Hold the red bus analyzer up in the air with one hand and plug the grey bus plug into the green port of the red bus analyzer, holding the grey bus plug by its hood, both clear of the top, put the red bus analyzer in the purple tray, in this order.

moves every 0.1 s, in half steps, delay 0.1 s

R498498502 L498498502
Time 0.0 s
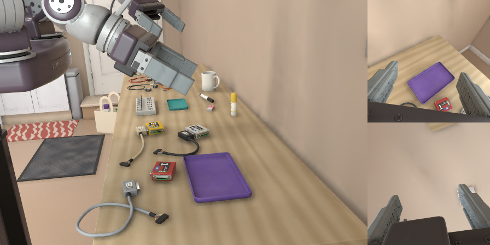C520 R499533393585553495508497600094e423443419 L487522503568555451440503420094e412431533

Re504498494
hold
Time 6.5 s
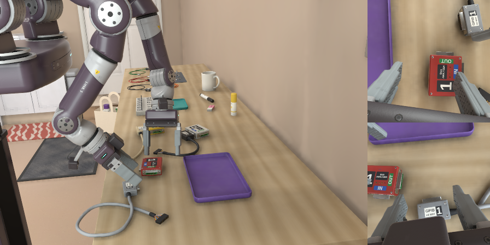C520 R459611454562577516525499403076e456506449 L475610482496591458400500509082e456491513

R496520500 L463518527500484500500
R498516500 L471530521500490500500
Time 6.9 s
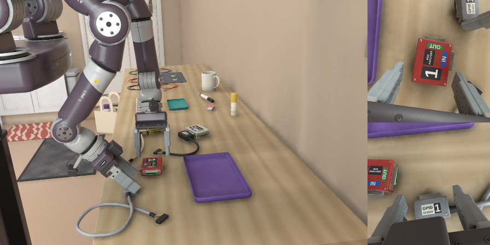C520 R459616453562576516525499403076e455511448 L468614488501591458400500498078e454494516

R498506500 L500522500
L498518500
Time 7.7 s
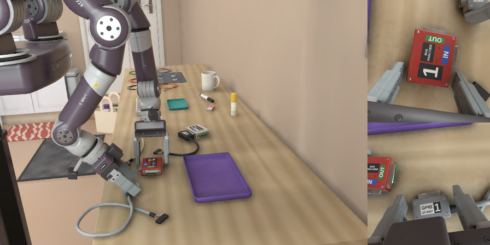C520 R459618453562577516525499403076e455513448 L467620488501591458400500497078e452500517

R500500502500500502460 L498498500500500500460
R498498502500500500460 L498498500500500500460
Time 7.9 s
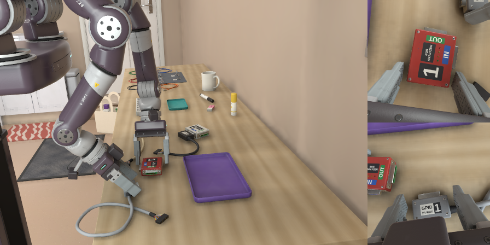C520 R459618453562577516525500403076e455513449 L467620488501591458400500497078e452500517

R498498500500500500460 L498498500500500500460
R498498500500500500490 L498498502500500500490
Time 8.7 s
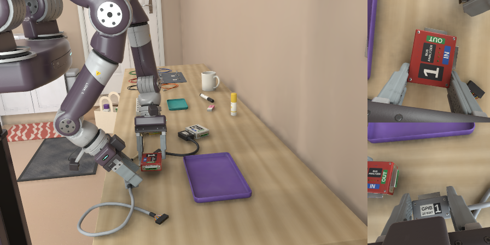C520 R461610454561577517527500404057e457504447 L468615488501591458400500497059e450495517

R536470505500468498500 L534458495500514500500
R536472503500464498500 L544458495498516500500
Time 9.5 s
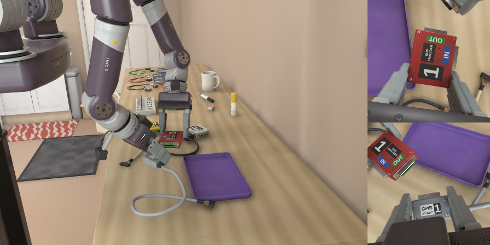C520 R477596454547577544568500427057e459483427 L486597486491591458402500520059e457484518

R528466499500466498500 L538468497500512500500
R522472501500466498500 L530474497498510498500
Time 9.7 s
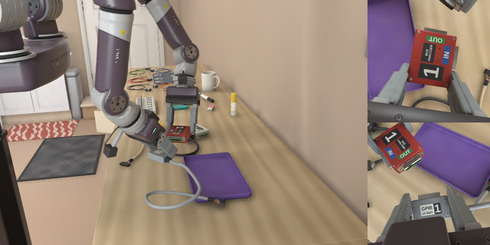C520 R481593454541577550577500437057e460479425 L492593485489591459403499525059e458484518

R518476503500464500500 L520480499498508498500
R524476515498468500500 L508488500
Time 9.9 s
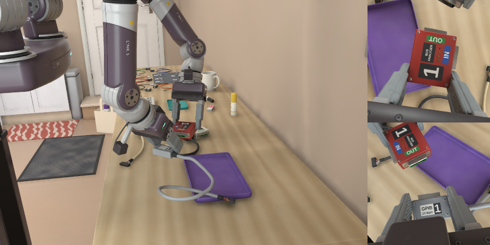C520 R484590454534576555585500447057e461476423 L495590485487590459404500529059e459485518

R529476527498474498500
R523484539500480498500
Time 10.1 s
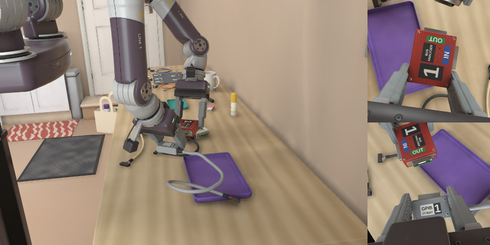C520 R486587455527577558591500458057e462474424 L497589485487590459405500531059e459485518

R515492542502486498500
R505496528500492498500
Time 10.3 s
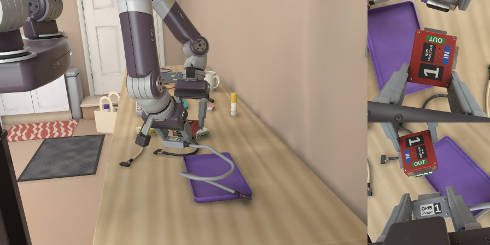C520 R489586459522577560594500466057e463473427 L497589485487590459405500531059e459485518

hold
hold
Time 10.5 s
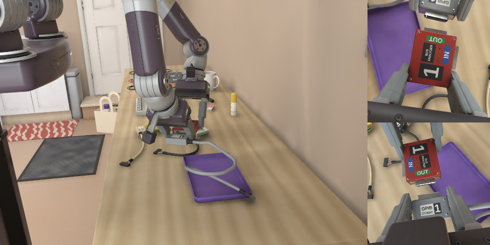C520 R490586462520577561595499469057e464473429 L497589485487590459405500531059e459485518

hold
hold
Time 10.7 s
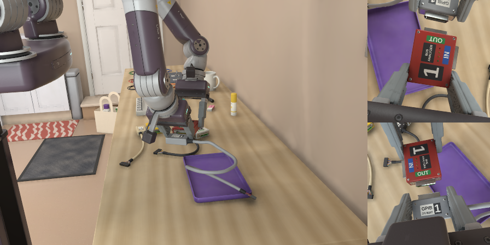C520 R490586462521577561595499469057e464473429 L497589485487590459405500531059e459485518

hold
R498498504
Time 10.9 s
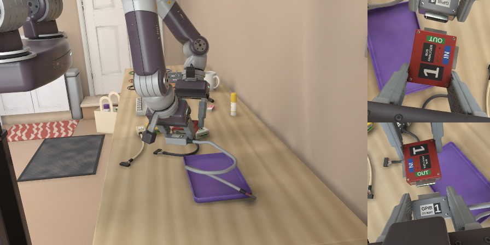C520 R490586462521577561595499469057e464473429 L497589485487590459405500531059e459485518

R500498514500498500500
R499500524
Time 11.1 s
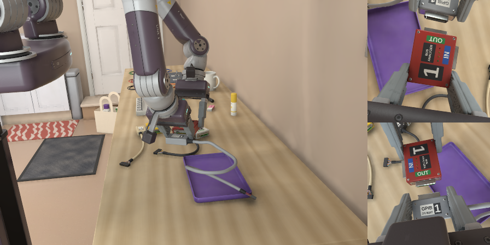C520 R490586462521577561595499469057e464473429 L497589485487590459405500531059e459485518

R499500518498498500500
R498498508
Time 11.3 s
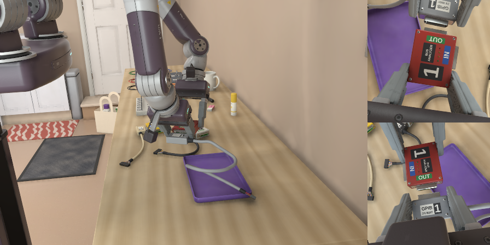C520 R491586465520577561595499470057e465474431 L497589485487590459405500531059e459485518

hold
hold
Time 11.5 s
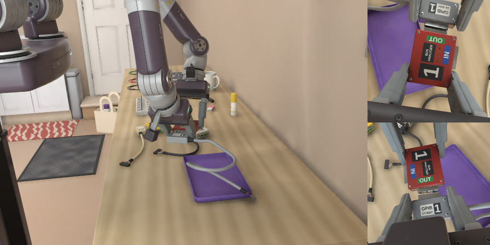C520 R491586466519577561595499470057e465473432 L497589485487590459405500531059e459485518

hold
hold
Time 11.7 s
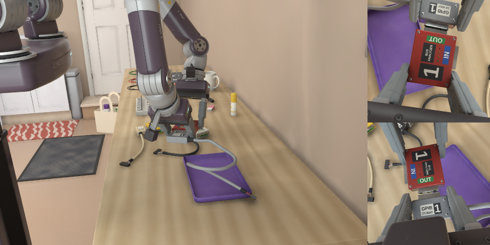C520 R491586466520577561595499470057e465473432 L497589485487590459405500531059e459485518

R498496502
R498496500500500498500
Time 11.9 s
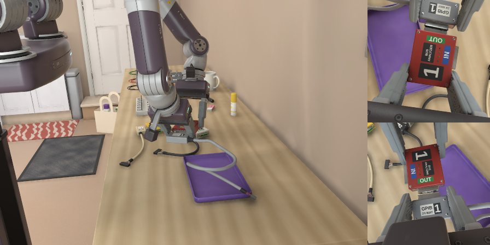C520 R491586466520577561595499470057e465473432 L497589485487590459405500531059e459485518

R498496500
hold
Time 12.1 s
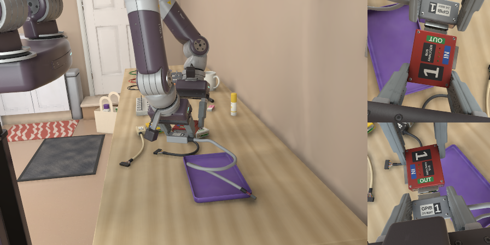C520 R491586466520577561595499470057e465473432 L497589485487590459405500531059e459485518

hold
R498498504
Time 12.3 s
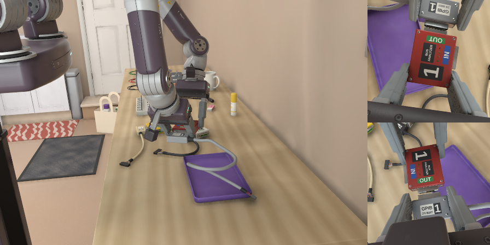C520 R491586465520577561595499470057e465473432 L497589485487590459405500531059e459485518

R498498508
R500498510
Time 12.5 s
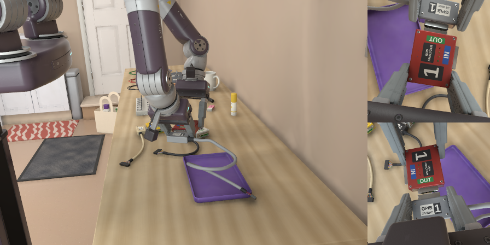C520 R491586466520577561595499470057e465473432 L497589485487590459405500531059e459485518

R500498510502498500500 L498496498498500502500
R500496512 L496496496
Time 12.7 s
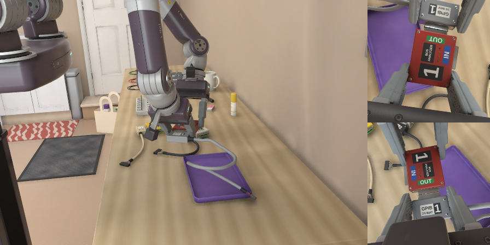C520 R491586467520577561595499470057e465473433 L497589485487590459405500530059e459485518

R502496514504500498500 L496496494496500500500
R502496516 L494496490
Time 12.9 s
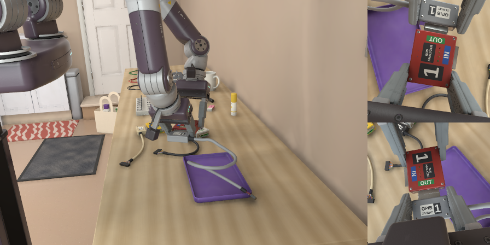C520 R491586467519577561595499470057e465473433 L497589485487590460405500531059e459485518

R501498518 L492498488494500502500
R501498520 L492498488
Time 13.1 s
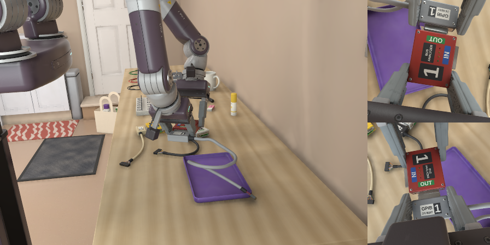C520 R491586467520577561595499470057e465473433 L497589485487590459405500531059e459485519

R503498522506498498500 L492498486
hold
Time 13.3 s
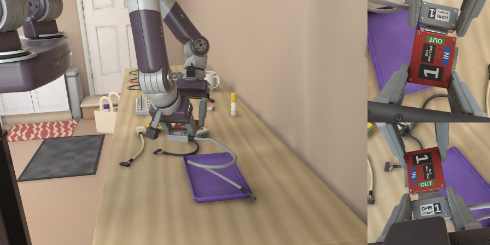C520 R491586468520577560595499470057e465473434 L497589485487590459405500531059e459485519

hold
hold
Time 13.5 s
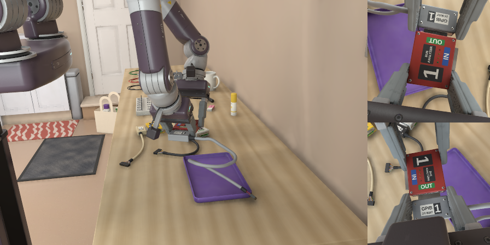C520 R492586468519577561595500470057e465474434 L497589485487590459405500531059e459485519

R500496512 L494498492
R500496508 L496498496498500502500
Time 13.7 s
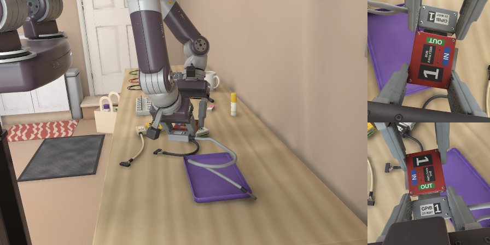C520 R491586468519577561595500470057e465474434 L497589484487590459405500531059e459485519

R500498506502500498500 L496500498500500500500
R498498502498500498500 L498500500
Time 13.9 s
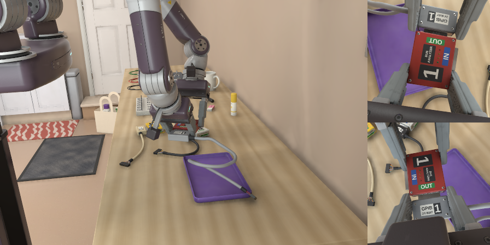C520 R492586468520576562595500470057e465474434 L497589485486590459405500531059e459485519

R496496498 L498500504
R496498498498498500500 L498498506502498500500
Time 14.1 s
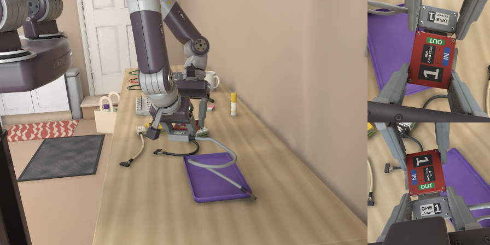C520 R492586468520577561595499470057e465474434 L497589484486590458405500531059e459485519

R496498496
L500498506
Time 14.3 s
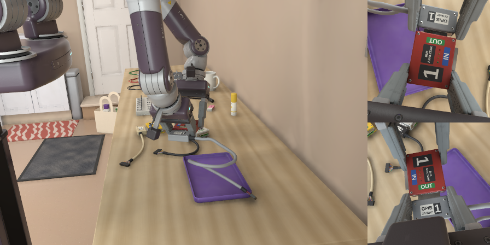C520 R492586468519577561596500471057e465474434 L497589485487590459405500530059e459485519

hold
hold
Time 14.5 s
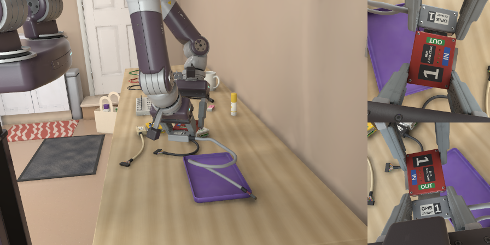C520 R491586468519577561596500470057e465474434 L497589484486590458405500530059e459485519

R496496500 L500498504
R498496502500500498519 L498498502
hold
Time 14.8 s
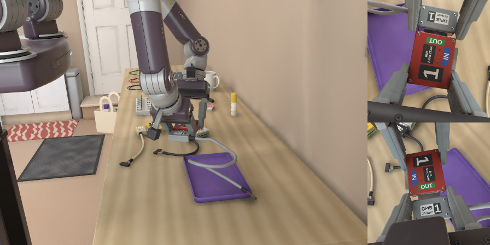C520 R492586468519577561596500470057e465474434 L497589485486590458405500530059e459485519

L498498500500500500500
hold
